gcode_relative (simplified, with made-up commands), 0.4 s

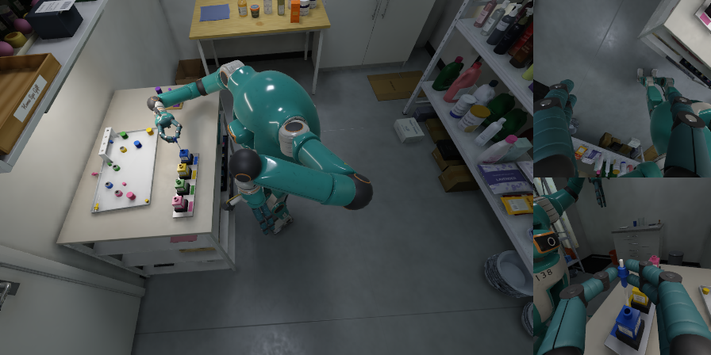R 394 -180 1042, 2 100 -8, 100 -3 -9, 10, tips 0 -15 145, 12 12 147, -12 13 146. L 309 388 1193, 0 0 -100, 0 -100 0, 126, tips 0 75 145, 12 -74 147, -12 -74 147. Base. Camera 420 682 1874, -25 -46 -85, -83 55 -5

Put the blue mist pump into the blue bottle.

T1 G91 G1 X-2.9 Y-1.5 Z-12.0 A0.0 B0.0 C0.0 S0.0
